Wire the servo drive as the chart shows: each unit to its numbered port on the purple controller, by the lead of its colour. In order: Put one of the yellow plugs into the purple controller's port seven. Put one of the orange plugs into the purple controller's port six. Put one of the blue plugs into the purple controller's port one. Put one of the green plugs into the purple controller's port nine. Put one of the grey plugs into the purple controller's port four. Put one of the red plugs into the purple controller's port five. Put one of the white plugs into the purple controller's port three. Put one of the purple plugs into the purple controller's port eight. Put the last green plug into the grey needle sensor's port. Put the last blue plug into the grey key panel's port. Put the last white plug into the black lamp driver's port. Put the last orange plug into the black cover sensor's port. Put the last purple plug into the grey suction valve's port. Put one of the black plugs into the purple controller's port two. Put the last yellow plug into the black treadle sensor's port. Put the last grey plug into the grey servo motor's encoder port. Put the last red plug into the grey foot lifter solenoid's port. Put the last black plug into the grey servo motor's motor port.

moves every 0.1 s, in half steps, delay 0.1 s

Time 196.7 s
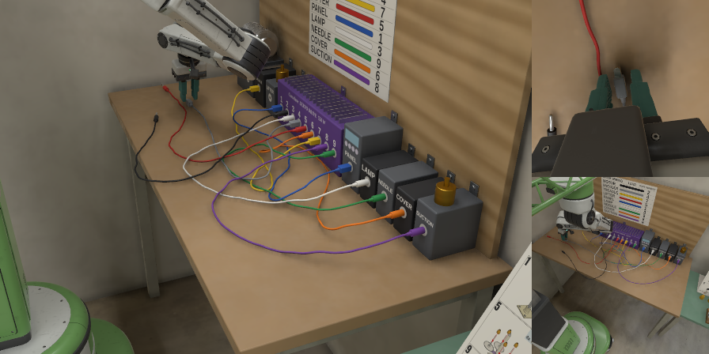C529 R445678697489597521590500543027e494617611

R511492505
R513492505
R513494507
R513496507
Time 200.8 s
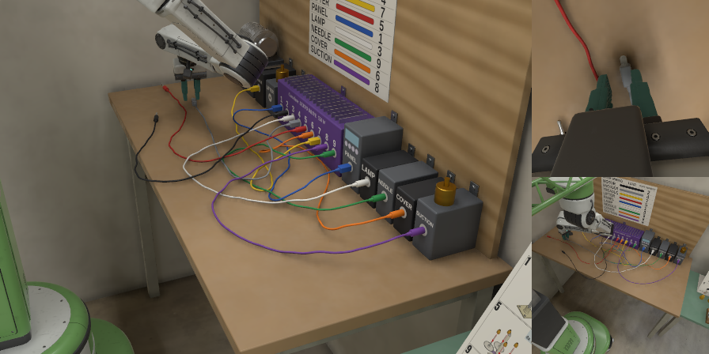C529 R447676695494597523598500522027e492620607

R491498514500494500500
R491502512500494500500
R495508505
R498508502
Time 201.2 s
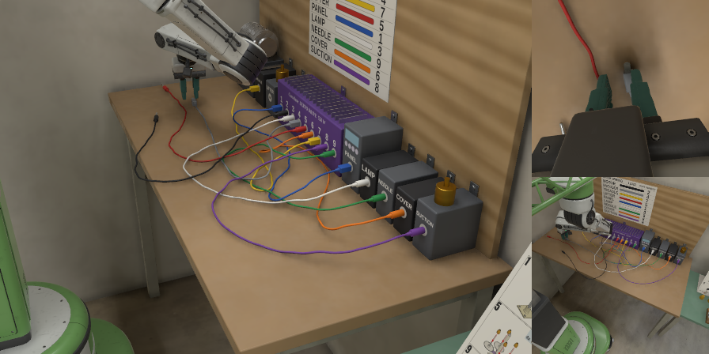C529 R446676697494597523597500525027e492620609

R500506500
R504502501
R508502502
R510502502
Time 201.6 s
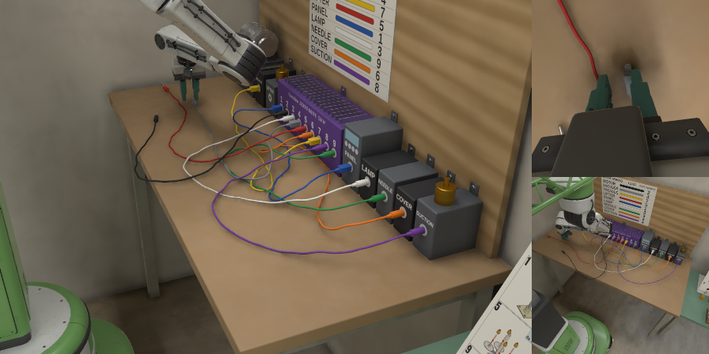C529 R446677698494597523597500525027e491620609

R510504502
R510506502e508494500
R510506502
R508508502
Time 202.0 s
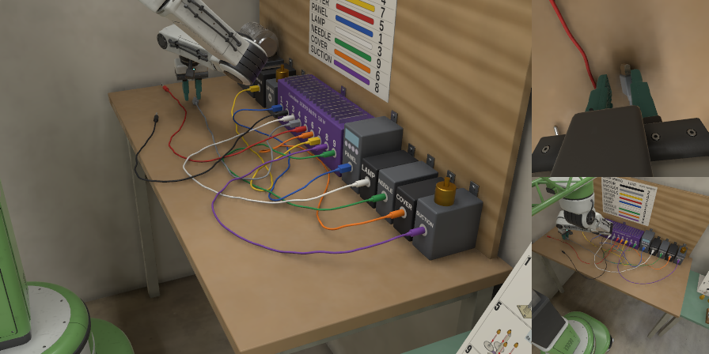C529 R448677698494597523597500525027e492619609

R506508501
hold
hold
R502498500
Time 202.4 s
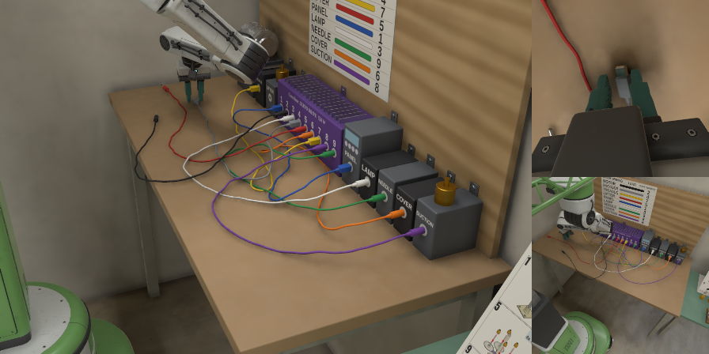C529 R449679698494597523597500525027e493619609

hold
hold
hold
hold
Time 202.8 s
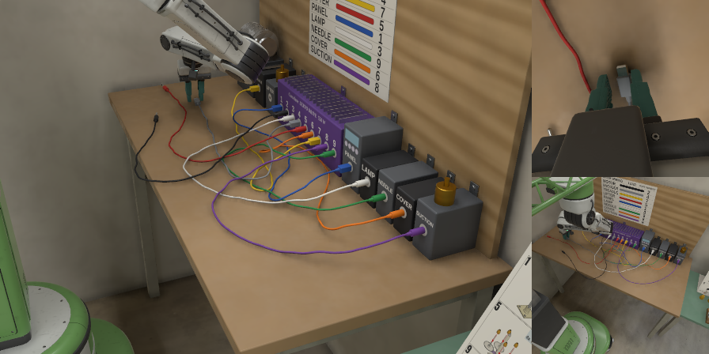C529 R450679699494597523597500525027e493619609

R500500500500500500492
hold
hold
hold
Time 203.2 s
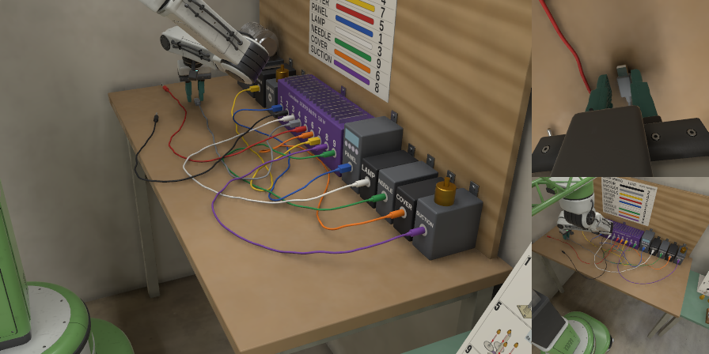C529 R450679699494597523597500525023e493619609

hold
hold
R498500500
R498504500
R500506500
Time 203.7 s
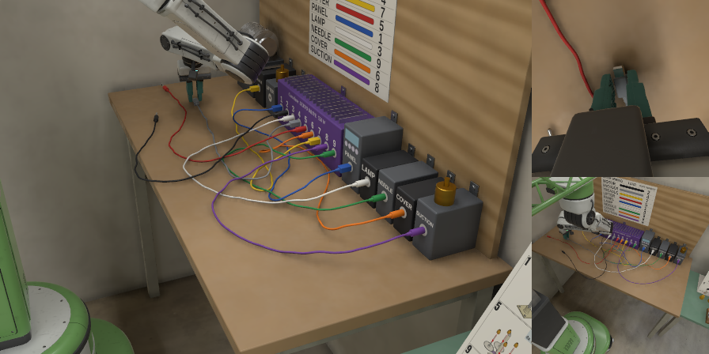C529 R449679699494597523597500525019e493619609

R500508500
R501506496
R502506492
R502504490
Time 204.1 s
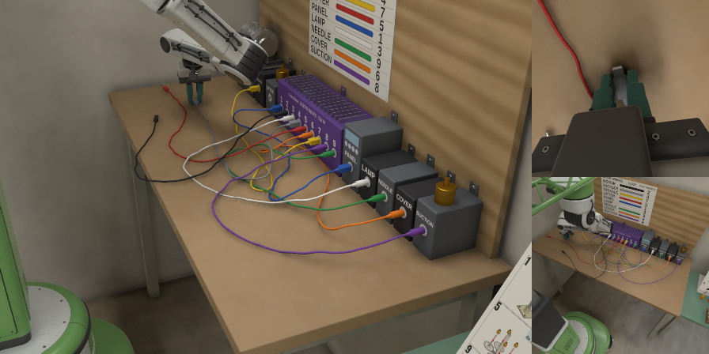C529 R450680698494597523597500525019e492619609

R503502488
R503502486
R503502486
R502502490
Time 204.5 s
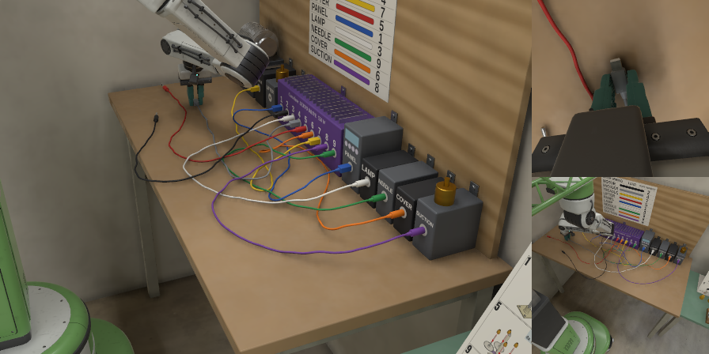C529 R450681696494597523597500525019e493620606

R501500494
hold
hold
hold
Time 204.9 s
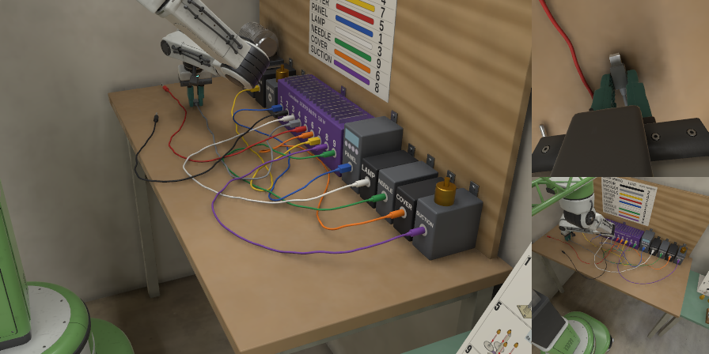C529 R450681695494597523597500525019e493620605

R500500500500500500481
hold
hold
hold
hold
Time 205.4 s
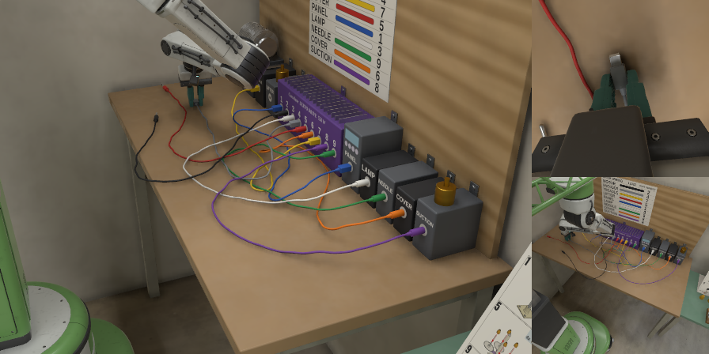C529 R450681695494597523597500525017e493620605

hold
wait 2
R502478500
R503458503500502500500
R509456506500514500500
